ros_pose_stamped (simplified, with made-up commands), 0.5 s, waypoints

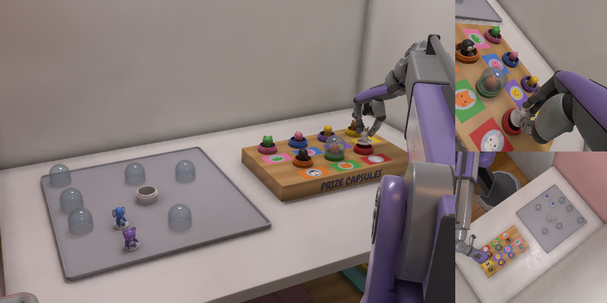R 337 -742 102, 0 0 -100, 96 -29 0, 12, tips 15 32 122, 23 59 122, 6 58 123, -8 29 71, -17 31 63. Base. Camera 60 447 605, 44 -78 -43, -87 -49 0
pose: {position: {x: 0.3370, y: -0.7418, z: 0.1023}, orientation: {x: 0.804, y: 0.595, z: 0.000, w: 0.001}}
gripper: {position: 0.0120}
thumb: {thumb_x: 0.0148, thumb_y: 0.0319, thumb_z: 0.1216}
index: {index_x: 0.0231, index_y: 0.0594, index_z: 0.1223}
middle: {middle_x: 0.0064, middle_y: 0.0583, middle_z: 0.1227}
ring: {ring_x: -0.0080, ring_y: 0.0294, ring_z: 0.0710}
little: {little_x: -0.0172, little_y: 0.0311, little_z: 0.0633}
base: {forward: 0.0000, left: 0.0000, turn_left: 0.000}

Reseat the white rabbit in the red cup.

pose: {position: {x: 0.3357, y: -0.7446, z: 0.0852}, orientation: {x: 0.804, y: 0.595, z: 0.000, w: 0.001}}
gripper: {position: 0.0000}
thumb: {thumb_x: 0.0151, thumb_y: 0.0375, thumb_z: 0.1203}
index: {index_x: 0.0231, index_y: 0.0564, index_z: 0.1213}
middle: {middle_x: 0.0065, middle_y: 0.0551, middle_z: 0.1219}
ring: {ring_x: -0.0082, ring_y: 0.0292, ring_z: 0.0695}
little: {little_x: -0.0162, little_y: 0.0311, little_z: 0.0633}
base: {forward: 0.0001, left: -0.0001, turn_left: 0.000}
